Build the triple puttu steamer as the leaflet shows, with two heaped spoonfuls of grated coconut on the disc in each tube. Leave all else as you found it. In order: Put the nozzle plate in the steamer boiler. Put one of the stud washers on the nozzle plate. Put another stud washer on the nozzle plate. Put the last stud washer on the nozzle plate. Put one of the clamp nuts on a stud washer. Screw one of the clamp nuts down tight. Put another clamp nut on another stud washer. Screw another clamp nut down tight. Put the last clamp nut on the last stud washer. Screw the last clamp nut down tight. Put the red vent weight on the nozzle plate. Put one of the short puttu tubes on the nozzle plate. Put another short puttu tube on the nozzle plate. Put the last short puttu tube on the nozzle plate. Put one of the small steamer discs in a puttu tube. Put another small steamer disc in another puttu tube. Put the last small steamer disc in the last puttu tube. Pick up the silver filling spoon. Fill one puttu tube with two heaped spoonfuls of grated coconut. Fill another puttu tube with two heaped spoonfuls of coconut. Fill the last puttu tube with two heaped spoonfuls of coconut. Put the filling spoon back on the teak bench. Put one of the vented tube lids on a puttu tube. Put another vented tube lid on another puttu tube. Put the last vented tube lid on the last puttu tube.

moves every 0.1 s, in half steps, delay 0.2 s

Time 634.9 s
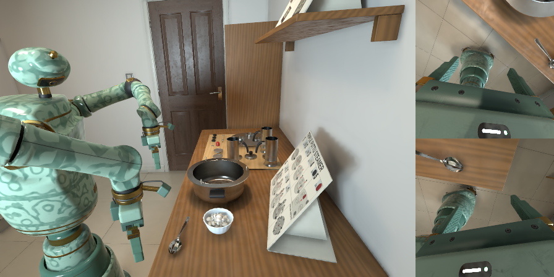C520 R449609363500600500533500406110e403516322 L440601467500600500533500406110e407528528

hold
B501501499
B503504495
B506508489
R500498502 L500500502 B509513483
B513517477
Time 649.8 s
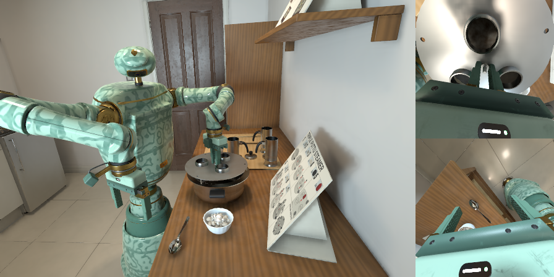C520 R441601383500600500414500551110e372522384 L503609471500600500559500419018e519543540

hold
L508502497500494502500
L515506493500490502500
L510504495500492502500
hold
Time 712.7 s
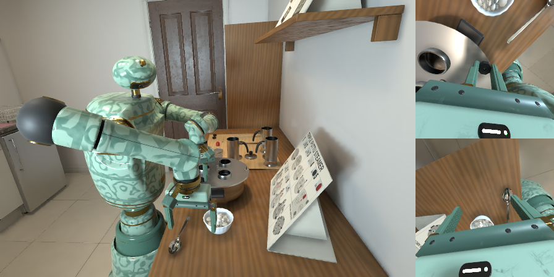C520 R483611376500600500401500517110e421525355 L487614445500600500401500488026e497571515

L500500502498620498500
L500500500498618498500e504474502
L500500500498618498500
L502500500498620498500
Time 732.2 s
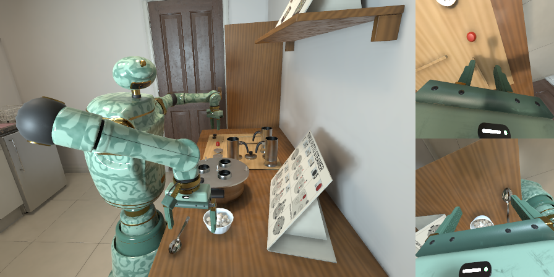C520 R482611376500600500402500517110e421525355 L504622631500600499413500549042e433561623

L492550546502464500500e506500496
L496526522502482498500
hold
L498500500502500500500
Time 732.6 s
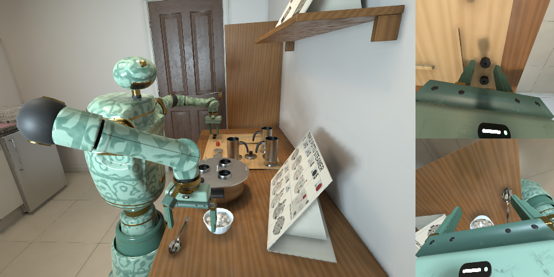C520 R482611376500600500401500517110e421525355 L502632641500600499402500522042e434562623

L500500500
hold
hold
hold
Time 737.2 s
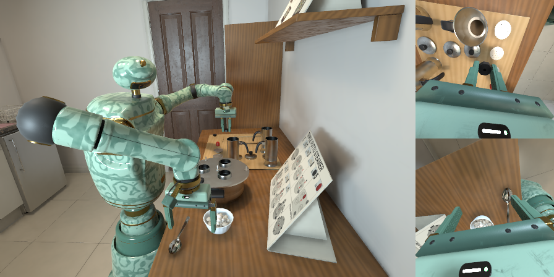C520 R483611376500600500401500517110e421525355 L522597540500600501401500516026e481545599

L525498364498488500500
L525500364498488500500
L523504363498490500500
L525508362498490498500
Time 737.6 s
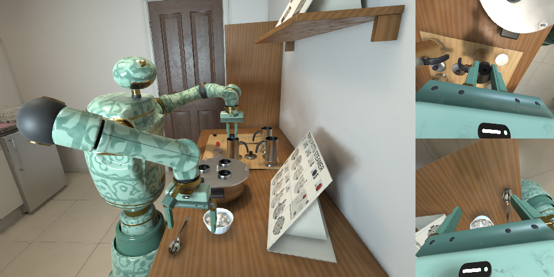C520 R483611376500600500401500517110e421525355 L527596515499600501400499509026e496544576

L525510362498488498500
L523514367498488498500
L522518377498490498500
L515522409
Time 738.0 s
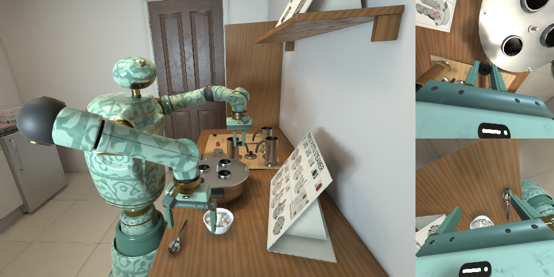C520 R483611376500600500402500517110e421525355 L532598486499600500400499501026e503546548

L511520441498496500500
L506514470
L503508484
hold
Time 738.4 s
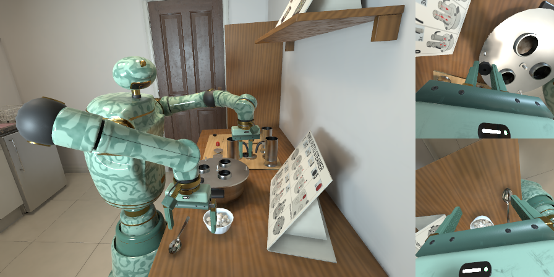C520 R483611376500600500401500517110e421525355 L536602469499600500400499497026e502548533

hold
hold
hold
hold
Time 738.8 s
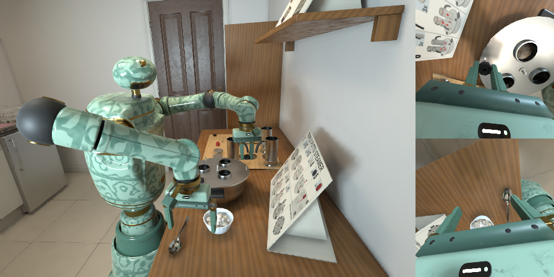C520 R483611376500600500402500517110e421525355 L536603468499600500400499497026e502549532

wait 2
L498512504
L496524506
L495528508
L498526506
L498522500
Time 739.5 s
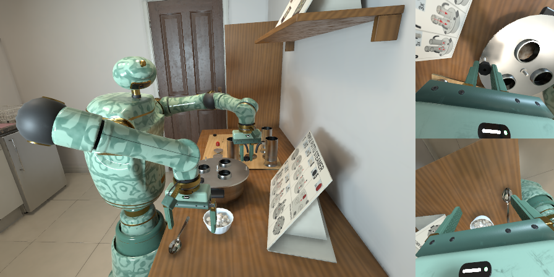C520 R483611376500600500402500517110e421525355 L536606469500600500400500497026e503551533

L500518494
L500514494
L500510498
L498506502
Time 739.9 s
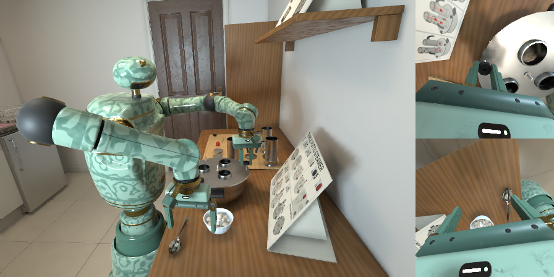C520 R483611376500600500402500517110e421525355 L536611468499600500400499497026e503554532

hold
hold
L498504502
L498510502500508500500
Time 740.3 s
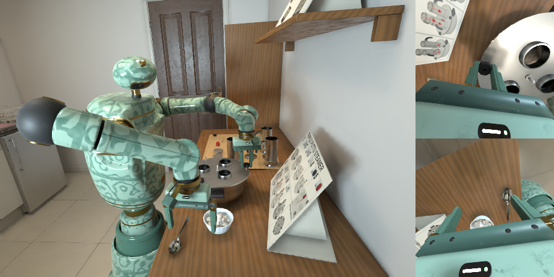C520 R483611376500600500402500517110e421525355 L536612468500600499400500497026e503554533

L500508500500546500500
L500504500500588498500
L500498500500608498500
L500498500500612498500
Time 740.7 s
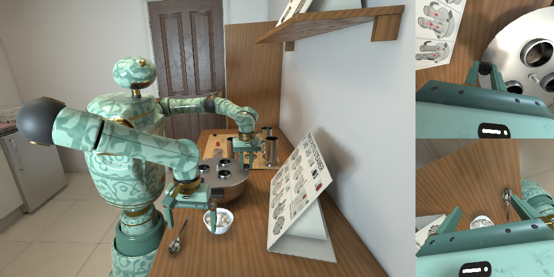C520 R483611376500600500401500517110e421525355 L536614468500600500404500529026e503554532

L500498500498612498500
L500498500498612498500
L500498500498610498500
L502498498498612498500
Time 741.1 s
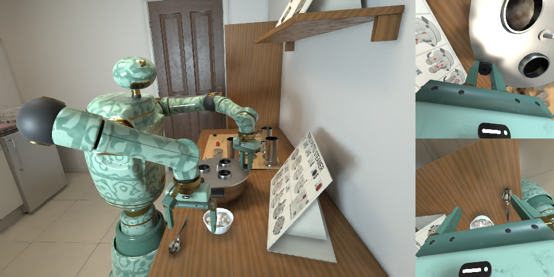C520 R483611376500600500401500517110e421525355 L536614468499600500448499585026e502552532

L502498498496614498500
L500498498496612498500
L500498498496614498500
L500498496496614500500
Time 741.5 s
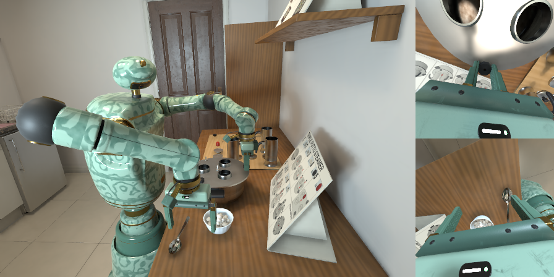C520 R483611376500600500401500517110e421525355 L536614469500600501536499593026e502549531

L500498496496614500500
L500498496496612500500
L498498496496612500500
L498498498498612500500
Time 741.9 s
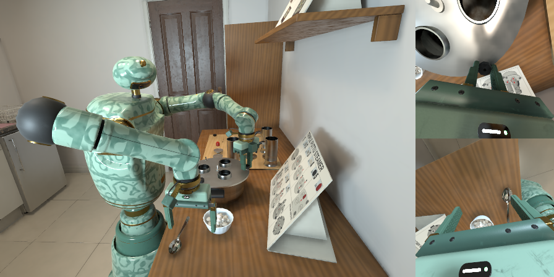C520 R483611376500600500401500517110e421525355 L536614468500600501593499536026e502548530

L498498498498612500500
L496498498498614500500
L496498498498614500500
L496498498498614502500
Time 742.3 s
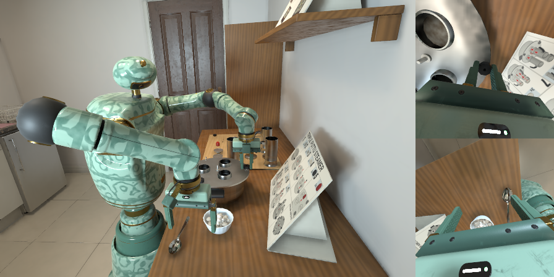C520 R483611376500600500401500517110e421525355 L536614468501600500594500465026e501546530

L496498500498612502500
L496498500498612500500
L496498500498612500500
L496498502500606502510
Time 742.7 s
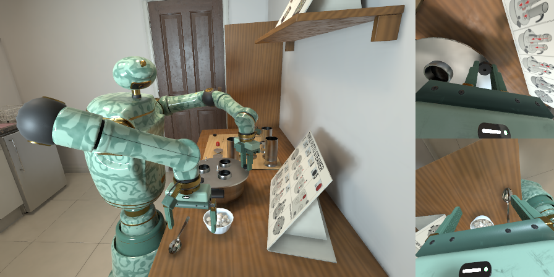C520 R483611376500600500402500517110e421525355 L536614468501600500537500407026e501545530

L496498502500566502500
hold
L500498500498504500500
hold
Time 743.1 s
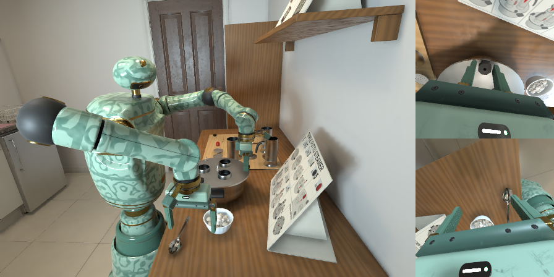C520 R482611376500600500402500517110e421525355 L535614468500600500477500403036e501545530

hold
L498500502
hold
hold
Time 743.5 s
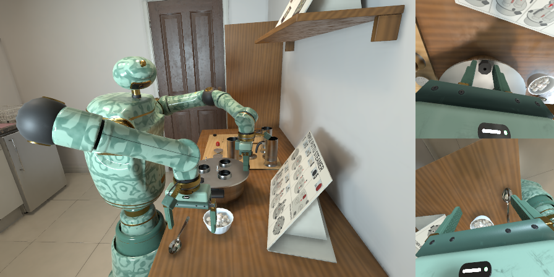C520 R483611376500600500402500517110e421525355 L535614468500600499477499403036e501545530

L498498500500452500500
L498498500502404500500
L500498500502382502500
L500500500500382502500
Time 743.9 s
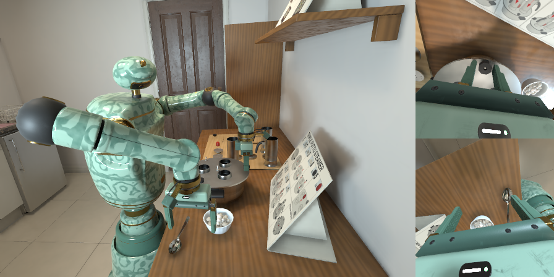C520 R483611376500600500402500517110e421525355 L535614468500600500521500402036e501545530

L500500500500382500500
L498498502500384500500e504510506
L498498500500382500500
L500500500500382500500
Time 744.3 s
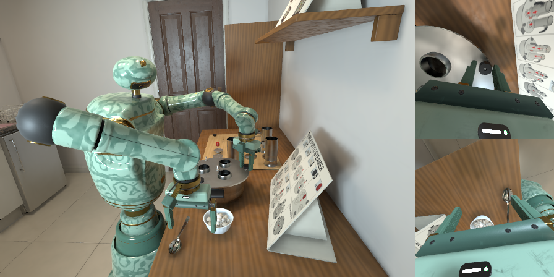C520 R483611376500600500401500517110e421525355 L536614468500600500583500444036e501546531

L500500500500382500500
L498498500500382500500
L498498502502384500500
L498498502502384502500
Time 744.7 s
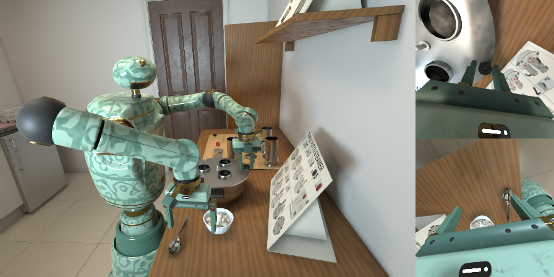C520 R483611376500600500401500517110e421525355 L536614468500600499596500527036e502548531

L500500500500382500500
L500500500500382500500
L498498500500382500500
L500498500500382500500
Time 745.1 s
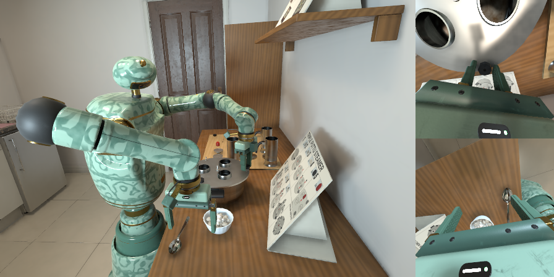C520 R483611376500600500401500517110e421525355 L535614468500600500543500591036e502549531

L500500500500382500500
L500500502500382502500
L498498502500382502500e504518502
L498498500502382500500
